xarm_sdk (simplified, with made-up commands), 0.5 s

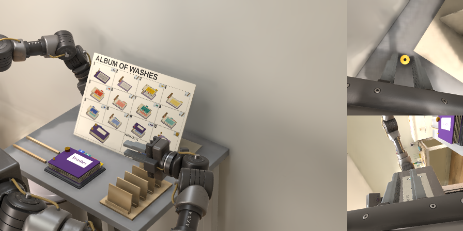R 443 -202 212, -28 96 0, 0 0 -100, 20. L 717 298 21, 23 -37 -90, -85 -53 0, 28. Camera -325 -1206 1136, 57 61 -54, 72 -69 -2
right.set_servo_cartesian([442.8, -202.0, 212.0, -89.9, -0.2, 16.0])
right.set_gripper_position(154)
left.set_servo_cartesian([716.7, 298.4, 21.4, 180.0, -25.8, -57.7])
left.set_gripper_position(220)

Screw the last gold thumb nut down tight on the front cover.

left.set_servo_cartesian([717.2, 297.5, 15.8, 180.1, -25.9, -57.7])
left.set_gripper_position(104)
